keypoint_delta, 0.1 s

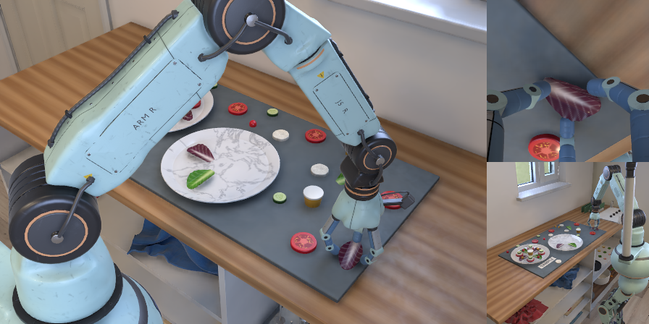R 200 800 729, 1 100 0, -44 1 -90, 46, tips 0 -29 146, 28 15 146, -28 15 146. Base. Camera 829, -1 63 78, 100 2 0

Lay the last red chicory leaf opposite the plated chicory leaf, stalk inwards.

R500496500498500496502500504t500499501i497500500m502500499 B500500500
